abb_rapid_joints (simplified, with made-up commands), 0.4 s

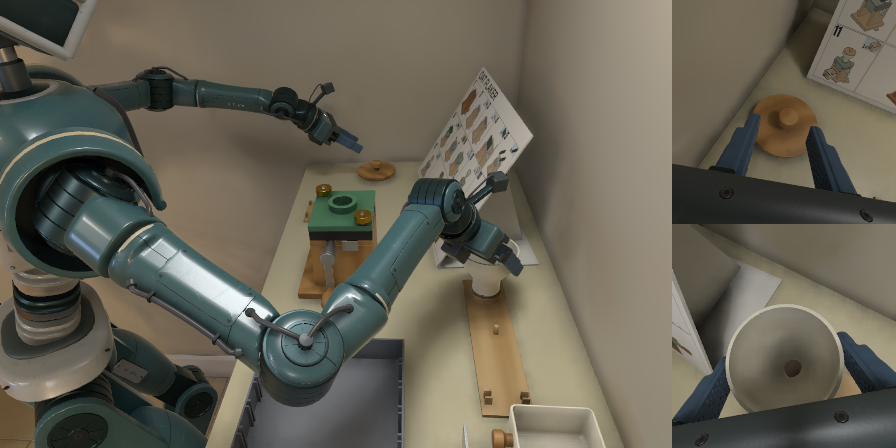R joints 43 55 -37 93 -126 63 18, 602 -359 94, 64 8 -76, 12 -99 0, 95. L joints 78 39 -90 74 -119 30 27, 701 194 90, 74 -29 -61, -37 -93 -1, 46. Torso joints 412. Base. Camera 33 -861 618, 42 74 -52, 85 -53 -8
T_ROB_R: MoveAbsJ [43.2,54.8,-37.4,92.6,-126.5,63.1,18.2], v10, fine, tool0;
T_ROB_R: g_MoveTo 95.4;
T_ROB_L: MoveAbsJ [77.7,39.3,-90.2,74.0,-119.0,30.0,27.3], v10, fine, tool0;
T_ROB_L: g_MoveTo 45.9;
Set_torso [412.4];
Set_base [0.0,0.0,0.0];

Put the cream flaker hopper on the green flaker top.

T_ROB_R: MoveAbsJ [47.0,56.6,-35.9,96.0,-122.9,68.8,17.6], v150, fine, tool0;
T_ROB_R: g_MoveTo 91.6;
T_ROB_L: MoveAbsJ [77.7,39.3,-90.2,74.1,-119.1,30.0,27.4], v10, fine, tool0;
